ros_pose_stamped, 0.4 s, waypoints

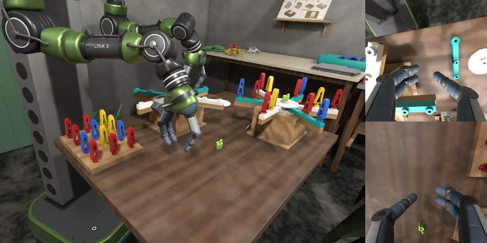R 543 -137 58, 0 0 -100, -98 20 0, 36, tips 0 -27 145, 12 26 147, -12 26 147. L 397 250 93, -4 -5 -100, 53 85 -6, 27, tips 0 22 145, 12 -22 147, -12 -22 147. Base. Camera 770 -590 354, -40 82 -42, 89 46 5
right_pose: {position: {x: 0.5426, y: -0.1372, z: 0.0580}, orientation: {x: -0.631, y: 0.776, z: 0.000, w: 0.001}}
right_gripper: {position: 0.0355}
right_thumb: {thumb_x: 0.0000, thumb_y: -0.0268, thumb_z: 0.1453}
right_index: {index_x: 0.0115, index_y: 0.0259, index_z: 0.1466}
right_middle: {middle_x: -0.0115, middle_y: 0.0257, middle_z: 0.1469}
left_pose: {position: {x: 0.3967, y: 0.2499, z: 0.0928}, orientation: {x: -0.274, y: -0.961, z: 0.031, w: 0.010}}
left_gripper: {position: 0.0271}
left_thumb: {thumb_x: 0.0000, thumb_y: 0.0225, thumb_z: 0.1450}
left_index: {index_x: 0.0115, index_y: -0.0219, index_z: 0.1468}
left_middle: {middle_x: -0.0115, middle_y: -0.0217, middle_z: 0.1467}
base: {forward: 0.0000, left: 0.0000, turn_left: 0.000}

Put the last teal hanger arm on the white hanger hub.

right_gripper: {position: 0.0356}
right_thumb: {thumb_x: 0.0000, thumb_y: -0.0269, thumb_z: 0.1453}
right_index: {index_x: 0.0115, index_y: 0.0260, index_z: 0.1466}
right_middle: {middle_x: -0.0115, middle_y: 0.0258, middle_z: 0.1469}
left_pose: {position: {x: 0.4237, y: 0.3381, z: 0.0167}, orientation: {x: -0.153, y: -0.988, z: 0.026, w: 0.004}}
left_gripper: {position: 0.0269}
left_thumb: {thumb_x: 0.0000, thumb_y: 0.0229, thumb_z: 0.1450}
left_index: {index_x: 0.0115, index_y: -0.0212, index_z: 0.1467}
left_middle: {middle_x: -0.0115, middle_y: -0.0216, middle_z: 0.1467}
base: {forward: 0.0000, left: -0.0001, turn_left: 0.000}
